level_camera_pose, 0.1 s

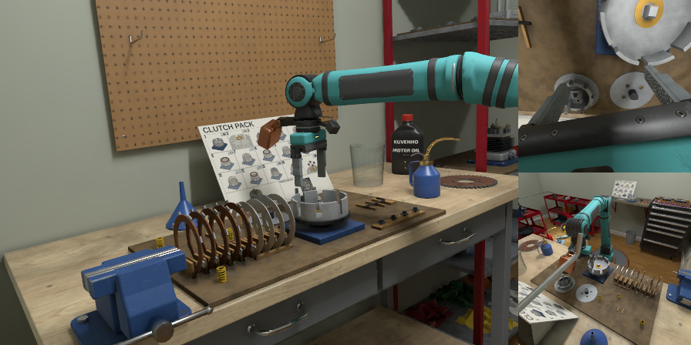R 118 236 1119, 0 100 -1, -59 -1 -81, 110. Camera 361, -1 19 98, 100 8 0
R529559530500600499441499419110

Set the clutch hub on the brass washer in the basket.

R528562547500600500434500425110
